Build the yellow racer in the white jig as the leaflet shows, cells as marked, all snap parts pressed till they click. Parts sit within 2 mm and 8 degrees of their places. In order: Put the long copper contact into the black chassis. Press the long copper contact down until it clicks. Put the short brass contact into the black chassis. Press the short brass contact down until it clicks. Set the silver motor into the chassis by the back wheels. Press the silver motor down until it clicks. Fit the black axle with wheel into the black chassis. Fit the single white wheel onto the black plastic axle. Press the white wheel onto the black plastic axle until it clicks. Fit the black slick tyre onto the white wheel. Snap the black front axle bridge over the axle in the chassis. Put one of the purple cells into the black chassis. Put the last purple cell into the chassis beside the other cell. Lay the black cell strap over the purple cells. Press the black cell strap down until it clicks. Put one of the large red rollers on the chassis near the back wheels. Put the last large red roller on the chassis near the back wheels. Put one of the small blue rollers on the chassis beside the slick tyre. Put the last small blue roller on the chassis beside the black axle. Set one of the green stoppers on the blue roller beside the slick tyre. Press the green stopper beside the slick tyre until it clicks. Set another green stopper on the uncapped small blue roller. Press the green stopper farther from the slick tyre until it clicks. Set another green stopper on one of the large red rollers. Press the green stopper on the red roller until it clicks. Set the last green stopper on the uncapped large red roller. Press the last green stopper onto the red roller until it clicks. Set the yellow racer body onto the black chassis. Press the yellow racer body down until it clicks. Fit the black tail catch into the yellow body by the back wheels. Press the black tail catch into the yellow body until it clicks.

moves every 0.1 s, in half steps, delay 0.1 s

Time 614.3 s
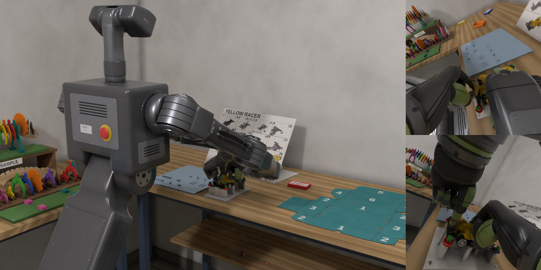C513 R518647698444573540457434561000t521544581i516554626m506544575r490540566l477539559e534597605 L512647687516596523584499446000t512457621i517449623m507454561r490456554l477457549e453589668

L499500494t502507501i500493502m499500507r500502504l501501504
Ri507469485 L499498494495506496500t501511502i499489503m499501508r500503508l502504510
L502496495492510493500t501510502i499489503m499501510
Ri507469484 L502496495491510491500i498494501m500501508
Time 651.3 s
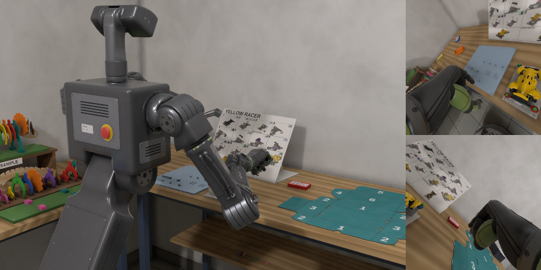C513 R554631673554569548532431564000t521544581i517547624m506544575r490540566l477539559e523625558 L486621691509600502532499405029t515483624i515423625m506457574r490460566l478461559e426555700

done
